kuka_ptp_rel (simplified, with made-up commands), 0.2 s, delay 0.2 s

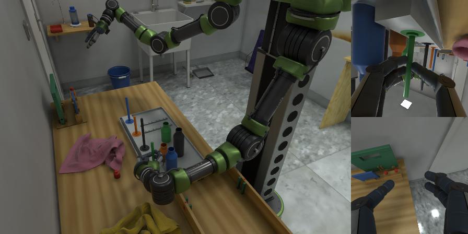R joints 53 55 66 62 -109 58, 633 -694 310, 69 -12 -71, -17 -99 0, 56, tips 0 -37 145, 12 36 147, -12 36 147. L joints 7 25 68 -104 87 -8, 564 68 92, -49 -82 -31, 86 -51 -2, 3, tips 0 10 144, 12 -10 146, -12 -10 147. Torso joints 568. Base. Camera 790 755 786, -35 -74 -58, -90 43 0

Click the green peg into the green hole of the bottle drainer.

R: PTP_REL {A1 0.09, A2 -0.10, A3 0.14, A4 0.09, A5 -0.06, A6 0.00}
R: GRIP(56.6)
L: PTP_REL {A1 -0.01, A2 -0.15, A3 0.23, A4 -0.01, A5 0.00, A6 0.03}
L: GRIP(0.0)
L: SET_thumb({thumb_x 0.0, thumb_y 20.9, thumb_z 14.4})
L: SET_index({index_x 0.0, index_y -18.3, index_z 10.2})
L: SET_middle({middle_x 0.0, middle_y -18.8, middle_z 11.2})
